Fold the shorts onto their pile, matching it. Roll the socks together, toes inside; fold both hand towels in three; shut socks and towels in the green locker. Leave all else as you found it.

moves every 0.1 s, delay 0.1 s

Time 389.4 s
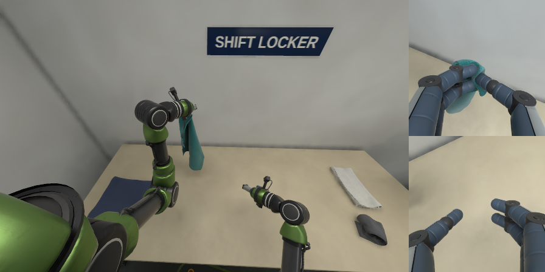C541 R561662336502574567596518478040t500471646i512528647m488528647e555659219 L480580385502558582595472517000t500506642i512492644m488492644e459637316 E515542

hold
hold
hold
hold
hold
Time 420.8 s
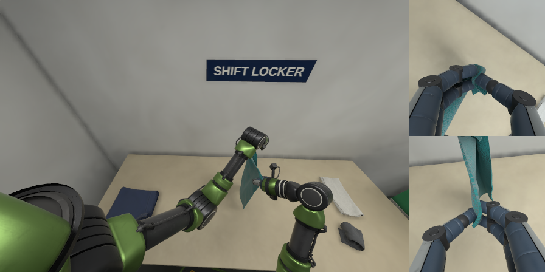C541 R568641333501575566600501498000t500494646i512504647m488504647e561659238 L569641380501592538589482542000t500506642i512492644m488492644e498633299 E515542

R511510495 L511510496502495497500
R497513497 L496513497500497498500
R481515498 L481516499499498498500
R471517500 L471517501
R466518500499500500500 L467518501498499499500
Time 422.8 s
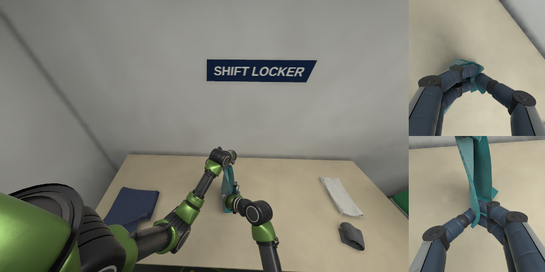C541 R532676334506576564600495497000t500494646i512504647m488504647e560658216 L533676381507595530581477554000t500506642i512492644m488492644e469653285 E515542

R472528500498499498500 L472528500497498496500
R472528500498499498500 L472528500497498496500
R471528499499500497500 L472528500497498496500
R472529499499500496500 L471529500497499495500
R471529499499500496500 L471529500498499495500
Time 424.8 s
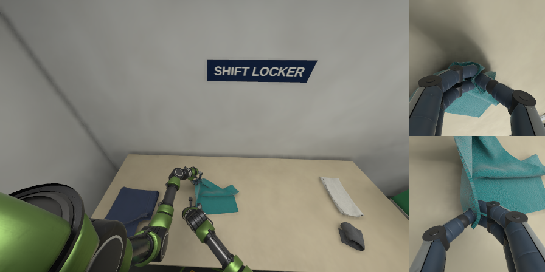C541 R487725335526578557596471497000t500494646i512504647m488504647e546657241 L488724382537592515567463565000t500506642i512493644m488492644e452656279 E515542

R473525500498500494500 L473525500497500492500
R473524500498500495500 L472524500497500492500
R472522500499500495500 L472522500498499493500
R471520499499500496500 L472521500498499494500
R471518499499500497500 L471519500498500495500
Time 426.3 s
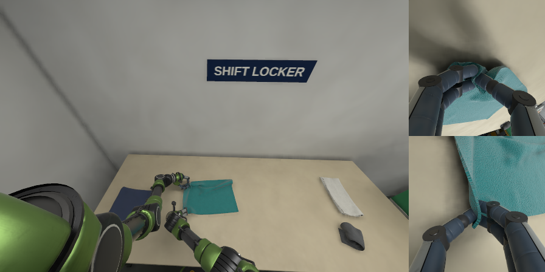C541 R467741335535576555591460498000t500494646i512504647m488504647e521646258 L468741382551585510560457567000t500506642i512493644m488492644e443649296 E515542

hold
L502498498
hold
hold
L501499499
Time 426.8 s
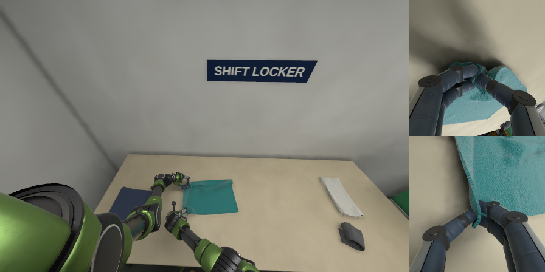C541 R467741335535576555591460498000t500494646i512504647m488504647e521646258 L468740382551585510560457567000t500506642i512493644m488492644e443650296 E515542

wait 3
Lt500488495i500509497m500511496
Lt500490496i500507498m500509497
L500499500t500492496i500506498m500508497
Lt500498500i500501500m500503499
Lt500506502i500496502m500497501
Lt500509503i500494502m500495501
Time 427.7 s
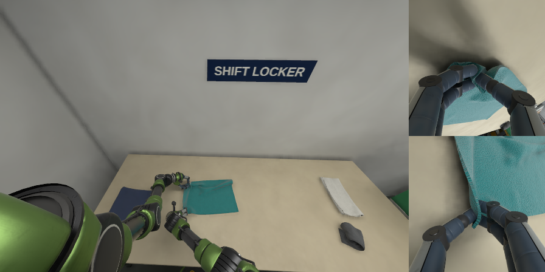C541 R467741335535576555591460498000t500494646i512504647m488504647e521646258 L468741383551585510560456567000t500508643i512490646m488491646e443649297 E515542

Lt500509502i500495501m500494501
Lt500505502m500496501
L501498499t500504500i500496500m500496500
Lm500497500
L500499500t500502500
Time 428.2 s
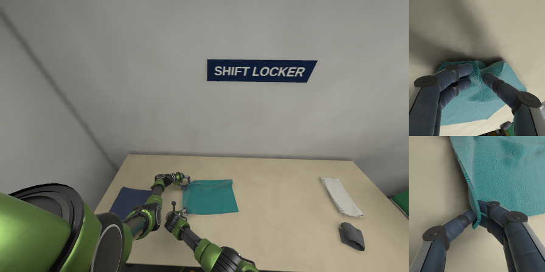C541 R467741335535576555591460498000t500494646i512504647m488504647e521646258 L468740383551585510560456567016t500517645i512484646m488484646e443649297 E515542

hold
Lt500503500i500496500m500496500
Lt500503500i500497500
L501498499
Li500499500m500499500
L500498500t500503500i500496500m500497500
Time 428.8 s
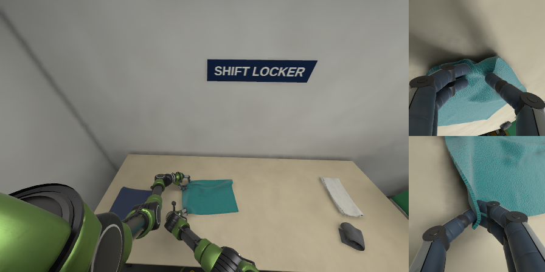C541 R467741335535576555591460498000t500494646i512504647m488504647e521646258 L468740383551585510560456567024t500521646i512480647m488480646e443649297 E515542

Lt500503500
L498498502501501502500t500504500i500496500m500496500
L497497503502503507500
L495495505502504512500t500504500i500497500m500496500
L495494506502505516500
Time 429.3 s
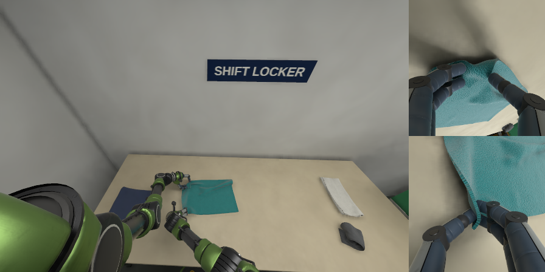C541 R467741335535576555591459498000t500494646i512504647m488504647e521646257 L467740384546588510564459565033t500526646i512476647m488475647e444649297 E515542

L494492507503505517500t500503500i500496500m500497500
L495490507503505517500m500498500
L496485506503506515500i500498500
L498479507502507514500
L499473507502508512500
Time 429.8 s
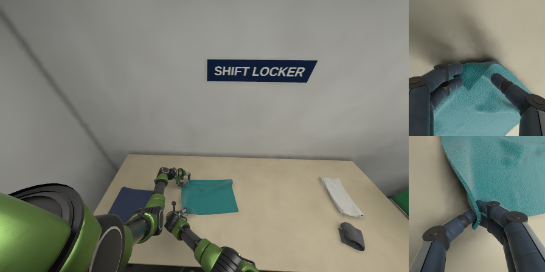C541 R467741335535576555591460498000t500494646i512504647m488504647e521646258 L464736388526596510577473558039t500529646i512472647m488472647e446651293 E515542

L501468506502508511500
L501465506502508511500
L502463506502507511500
L502469505501506509500
L501480503
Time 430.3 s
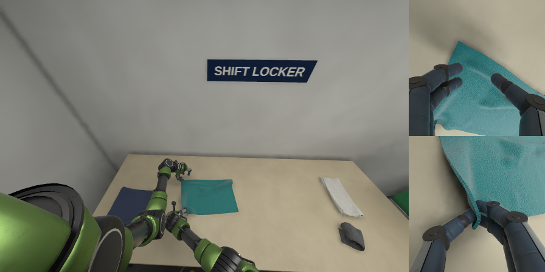C541 R467741335535576555591460498000t500494646i512504647m488504647e521646258 L464722391511599511586485549039t500529646i512472647m488472647e449652292 E515542

hold
L500497500500501501500
hold
hold
hold
R500499499t500519490i500486493m500486493
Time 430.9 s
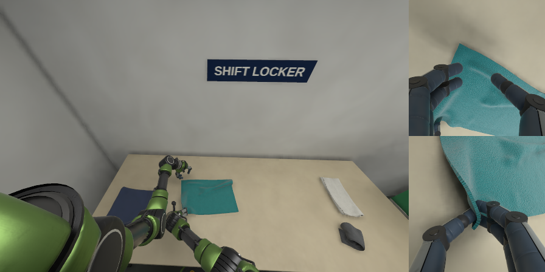C541 R467741335535576555591460498000t500494646i512504647m488504647e521646258 L464720391509599510587487547039t500529646i512472647m488472647e449652292 E515542

R499500499t500503496i500499497m500500497
Rt500499499i500502499m500503499
R499500499t500489500i500512500m500512500
R499499499t500493501i500507500m500507500
R498499498t500487501i500512500m500512500
R498500498500500501500t500496500i500504500m500504500
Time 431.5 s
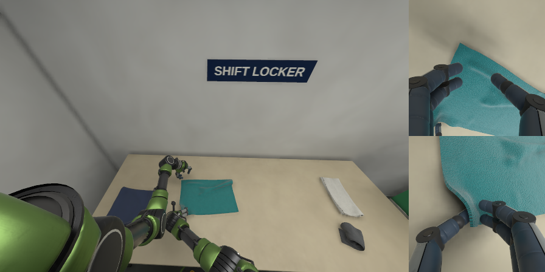C541 R466741335535576555591460498010t500486645i512513647m488513647e520645258 L464720391509599510587487547039t500529646i512472647m488472647e449652292 E515542

R496500498501500506500t500494500i500506500m500506500
R494501499501500511500m500504500 L501499498
R493501498501500516500t500496500i500504500m500504500
R492501498501500518500t500497500i500504500m500504500
R491500498501500518500
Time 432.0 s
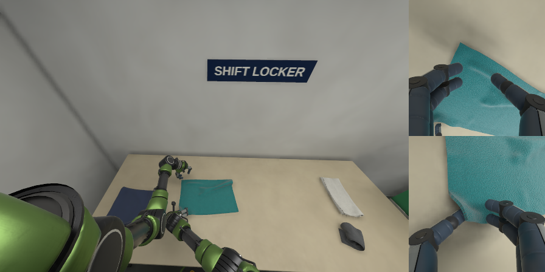C541 R463741335526579555596471497026t500478646i512521647m488521647e524648256 L464720391509599510587487547039t500529646i512472647m488472647e449652292 E515542

R488500499501500518500
R486500499502500515500
R484499499503500513500
R485496497504499510500
R488492497503499509500
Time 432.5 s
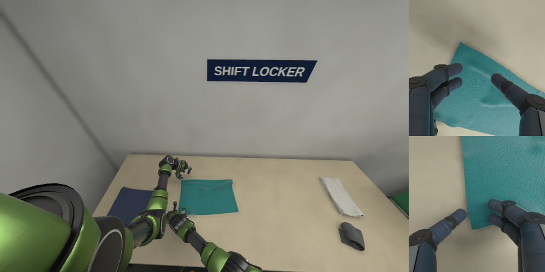C541 R457742335507582557600493497030t500476646i512523647m488523647e527650254 L464720391509599510587487547039t500529646i512472647m488472647e449652292 E515542

R495486495501499506500
R504479495498499503500
R511472494497499501500
R517469494496499500500
R520467493496499499500
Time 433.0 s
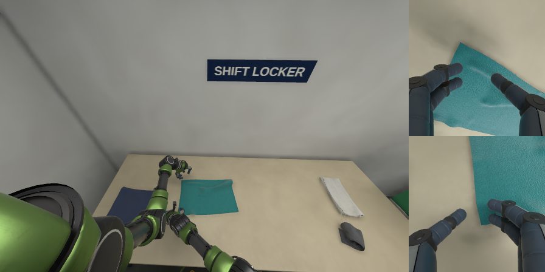C541 R457735333501583556600500498030t500476646i512523647m488523647e535654249 L464720391509599510587487547039t500529646i512472647m488472647e449652292 E515542

R521467493496499499500
R521466493496499499500
R520468494496499499500
R515477496
R508488497
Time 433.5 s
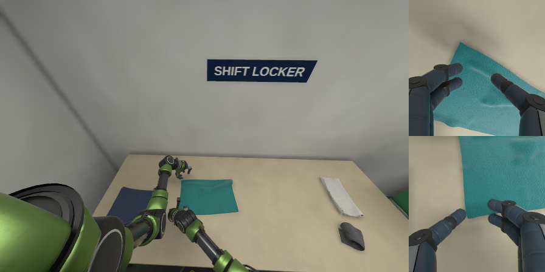C541 R465721331501586551600499500030t500476646i512523647m488523647e543657243 L464720391509599510587487547039t500529646i512472647m488472647e449652292 E515542

R504496498499500500500
hold
hold
hold
R515492507497496499500 L505491499499499501500i500501500
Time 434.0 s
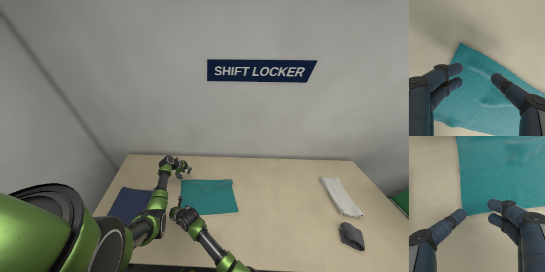C541 R466719331501587550600499500030t500476646i512523647m488523647e544657242 L464720391509599510587487547039t500529646i512472647m488472647e449652292 E515542

R530485514495492498500 L510484500t500499500m500501500
R543479520493488498500 L514478500498499502500t500496499i500503499m500503499
R547478521492487498500 L514477500498499502500t500499500i500501500m500501500
R547477521492486498500 L514477500497499502500t500496499i500503499m500503499
R546477522491487498500 L514477500497499502500t500501500i500499500m500499500
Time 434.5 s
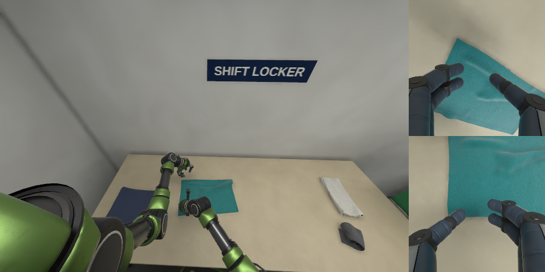C541 R481712338496591542599497515030t500476646i512523647m488523647e547657245 L468713392507599508587490549035t500526645i512474646m488474646e450652292 E515542

R546477522491487497500 L514476500497499502500t500497500i500502500m500502500
R546477522491487497500 L514476500498499503500t500500501i500501501m500501501
R547477522491487497500 L513476500498498503500t500497499i500502500m500502500
R547478521492487497500 L514477500497498503500t500500501i500501500m500501500
R547478522492487497500 L514477500t500500501
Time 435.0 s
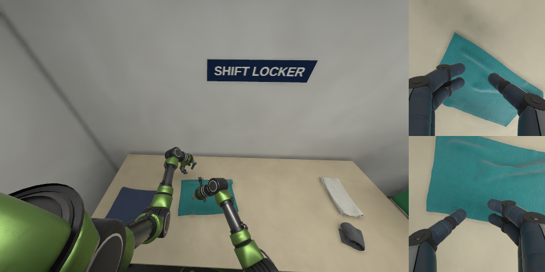C541 R500703347493595529594497535030t500476646i512523647m488523647e549655255 L473704392503600504586495551031t500524645i512476646m488476646e453651294 E515542

R546478521491487497500 L514477500497499502500t500501500
R546477522491487497500 L514477500497499502500t500499499i500501500m500501500
R544478520491488497500 L513478500
R532484514494491498500 L509484500498499502500
hold
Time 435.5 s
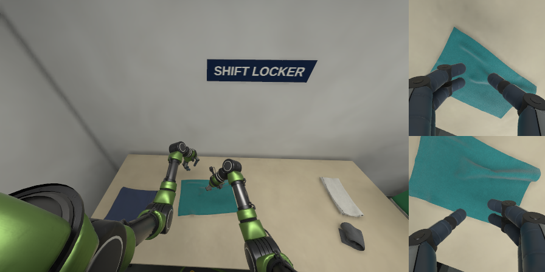C541 R518695356492598517586498551030t500476646i512523647m488523647e551649270 L479695392501600500585499552030t500524645i512477646m488477646e455649297 E515542

R506497501 L502496499
hold
R500499499
hold
B500502496
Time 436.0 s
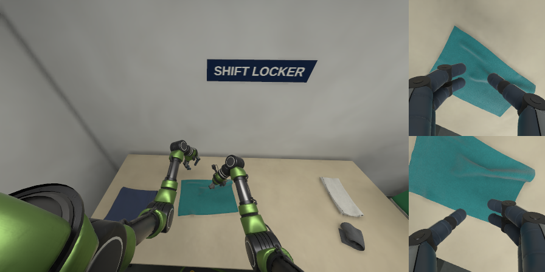C541 R519694356492598515585499552030t500476646i512523647m488523647e551648272 L479694392500600500585500552030t500524645i512477646m488477646e455649298 E515542

B499507486
B498515471
B497524455
B497531442
B496536432
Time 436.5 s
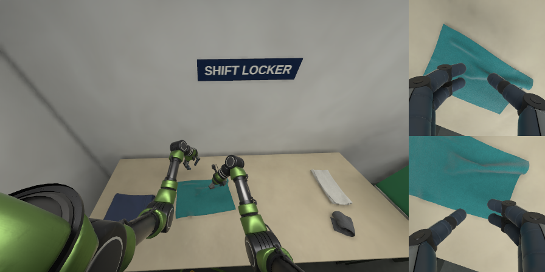C541 R519694356492598516585499552030t500476646i512523647m488523647e550648272 L478694392500600500585500552030t500524645i512477646m488477646e454649298 E515542

B496539427
B496540425
B497538426
B497535431
B497531441
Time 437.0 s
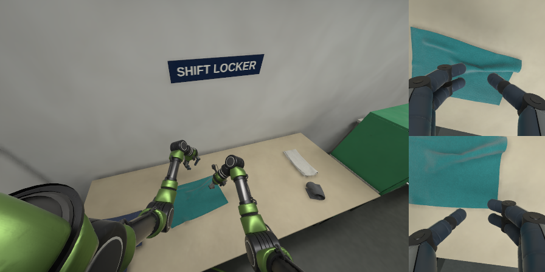C541 R520694357492598515585498552030t500476646i512523647m488523647e552648272 L479694393500600500585500552030t500524645i512477646m488477646e456649298 E515542

B497524454
B498516468
B499508484
hold
hold
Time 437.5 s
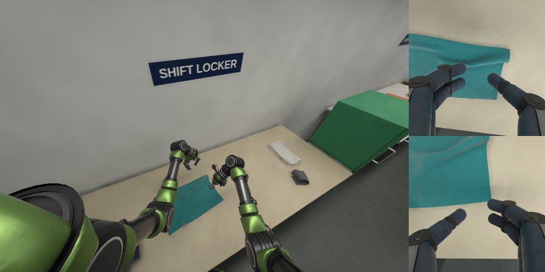C541 R520694356492598516585499552030t500476646i512523647m488523647e552648271 L480694392500600500585500552030t500524645i512477646m488477646e456649298 E515542

hold
hold
hold
hold
R500502499e500502502 L500502499e500502502
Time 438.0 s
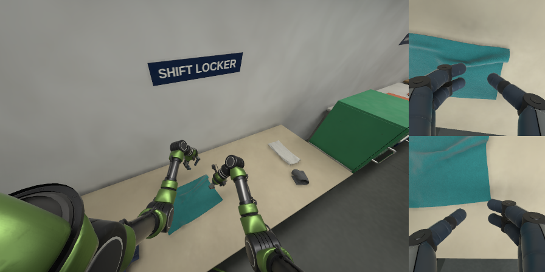C541 R519694356492598515585499552030t500476646i512523647m488523647e551648272 L479694392500600500585500552030t500524645i512477646m488477646e455649297 E515542

R501509499e500508502 L501508499e500508502
R501518499e500517502 L501517499e500517502
R501526499e500524501 L501525499e500523502
R501532499e500527501 L501533499e500527501
R500531499e500527501 L500531499e500527501
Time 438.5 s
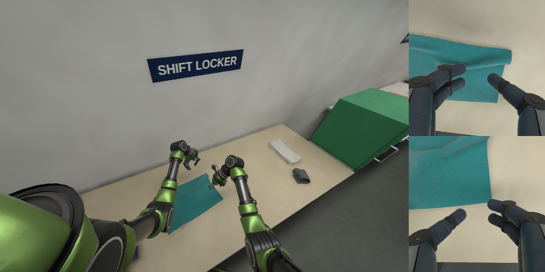C541 R519695357492598516585499552030t500476646i512523647m488523647e551648272 L479695393500600500585500552030t500524645i512477646m488477646e455649298 E515542

R500530498e500527501 L500530498e500527501
R500526498e500526501 L500526498e500526501
R501526498e500526501 L501526498e500526502
R501525499e500526502 L501524499e500526502
R501526499e500526502 L501525499e500526502
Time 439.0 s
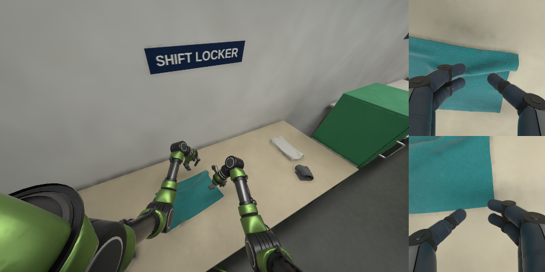C541 R519696356492598516585499552030t500476646i512523647m488523647e551648271 L479696392500600500585500552030t500524645i512477646m488477646e455649297 E515542

R500524499e500526502 L500524499e500526502
R500520499e500526502 L500520499e500525503
Re500518502 L500512499e500518503
hold
hold
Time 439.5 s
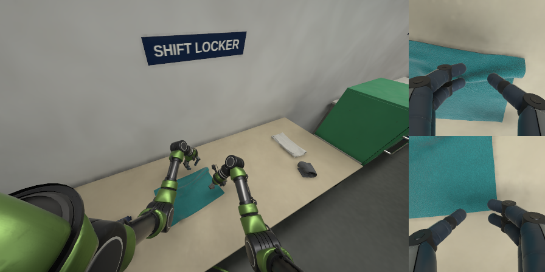C541 R519694356492598516585498552030t500476646i512523647m488523647e551648272 L479694392500600500585500552030t500524645i512477646m488477646e455649297 E515542

hold
E501501
E508511
E520529
E530542
E528540
